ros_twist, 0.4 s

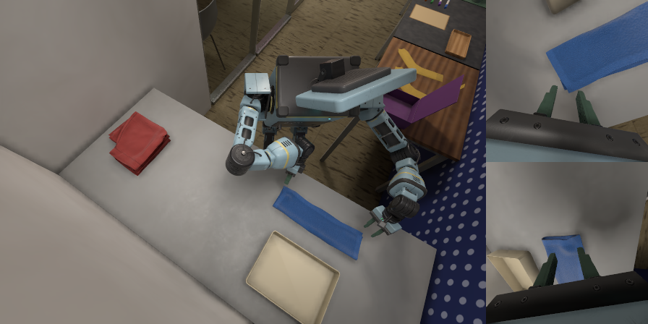R 369 -80 891, 37 -16 -92, -77 51 -40, 40. L 625 269 888, 30 -21 -93, -92 -33 -23, 37. Base. Camera 749 -358 1907, -42 5 -90, 3 100 4

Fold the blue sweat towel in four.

right_twist: {linear: {x: -0.001, y: -0.045, z: 0.038}, angular: {x: 0.10, y: 0.14, z: 0.00}}
right_gripper: {position: 0.040}
left_twist: {linear: {x: 0.033, y: -0.016, z: 0.010}, angular: {x: -0.15, y: 0.27, z: 0.49}}
left_gripper: {position: 0.041}
cmd_vel: {linear: {x: 0.000, y: 0.000}, angular: {z: 0.000}}
